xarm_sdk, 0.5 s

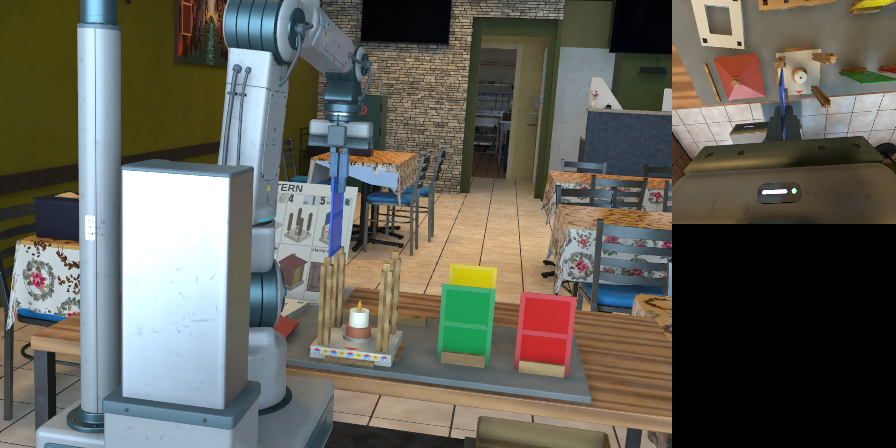R 406 -73 323, 0 0 -100, -2 -100 0, 3. Base. Camera -994 -339 504, 97 18 -17, 20 -98 5
arm.set_servo_cartesian([406.3, -73.1, 322.6, -179.8, 0.1, -1.1])
arm.set_gripper_position(22)
base.move(0.0, 0.0, 0.0)

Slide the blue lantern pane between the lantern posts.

arm.set_servo_cartesian([406.9, -72.6, 308.8, -179.9, 0.1, -1.1])
arm.set_gripper_position(0)
